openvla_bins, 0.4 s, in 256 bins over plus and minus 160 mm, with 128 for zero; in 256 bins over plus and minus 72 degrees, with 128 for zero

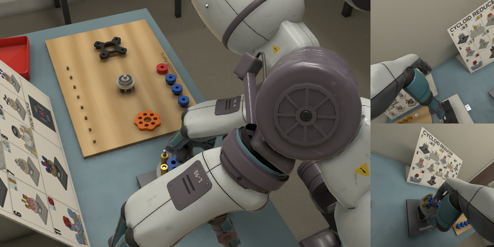R 25 71 821, -17 66 74, -96 -26 1, 0, tips 24 43 133, 27 72 134, 9 56 79. L -14 152 538, -1 70 72, 93 -26 27, 119, tips 22 14 152, 30 -130 154, 6 -130 154. Camera 1538, 1 -70 -72

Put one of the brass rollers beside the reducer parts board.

128 116 116 128 128 128 0 128 129 128 128 128 128 128 128 128 128 128 128 128 128 128 255 128 128 128 128 128 128 128 128 128
